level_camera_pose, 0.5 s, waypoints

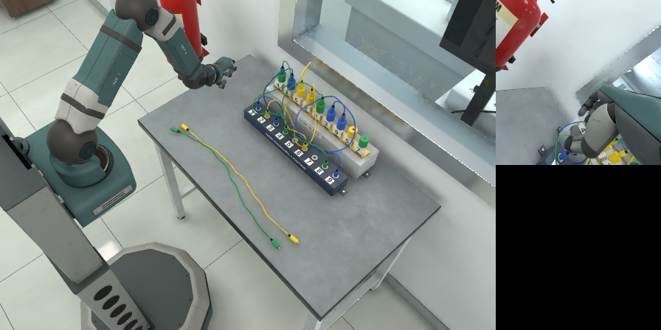R -80 1123 1140, 26 94 24, 49 -34 80, 12, tips 17 28 107, 17 67 108, 6 43 74. Base. Camera 2125, -1 82 57, 100 1 0
R480781535526594524549466580012t500500500i500500500m500500500 B500500500

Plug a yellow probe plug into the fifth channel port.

R452811524485593534582492557012
